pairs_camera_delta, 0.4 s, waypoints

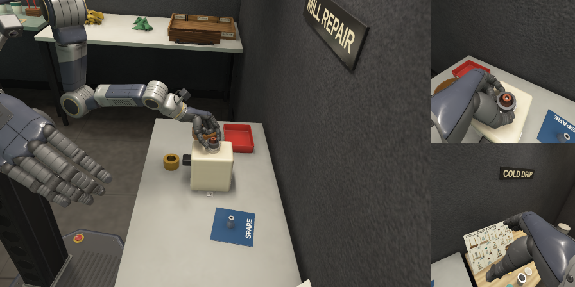R -179 30 436, 54 56 63, 60 27 -76, 96, tips 15 -12 123, 21 106 124, 4 106 125, -13 107 122, -28 104 102. L -11 -10 1039, 42 90 13, -67 41 -62, 28, tips 15 -17 124, 15 -76 126, 6 -43 75, -10 -40 67, -22 -39 60. Base. Camera 800, 7 -80 -60

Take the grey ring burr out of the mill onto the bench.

R: position x=+0 y=+0 z=+0 rotation rx=-0.1 ry=+0.0 rz=+0.0 | L: position x=+0 y=+0 z=+0 grip=-20 thumb thumb_x=+1 thumb_y=-17 thumb_z=-3 index index_x=+1 index_y=+18 index_z=-4 middle middle_x=+0 middle_y=+0 middle_z=-3 ring ring_x=+0 ring_y=+0 ring_z=-3 little little_x=+1 little_y=+0 little_z=-3 | base forward=+0 left=+0 turn_left=+0.0
